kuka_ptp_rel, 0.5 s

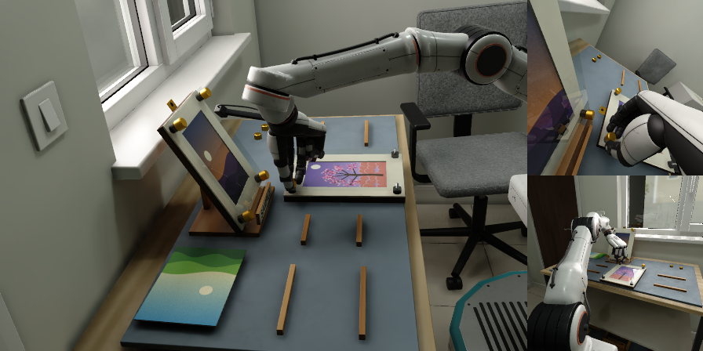R joints -16 50 45 -78 131 74, 727 66 68, 1 2 -100, -30 -95 -2, 14, tips 20 48 176, 34 84 177, 9 82 177, -14 61 80, -31 60 72. Torso joints 327. Base. Camera 647 1109 632, 12 -88 -47, -99 -8 -10

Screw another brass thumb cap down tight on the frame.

PTP_REL {A1 -0.01, A2 -0.17, A3 -0.14, A4 -0.31, A5 0.42, A6 -0.41}
GRIP(27.9)
SET_thumb({thumb_x -0.2, thumb_y -6.5, thumb_z 0.3})
SET_index({index_x -0.8, index_y 8.0, index_z 0.3})
SET_middle({middle_x 0.0, middle_y 9.5, middle_z 0.3})
SET_ring({ring_x 0.2, ring_y -1.0, ring_z 2.2})
SET_little({little_x -0.6, little_y -1.0, little_z 2.0})
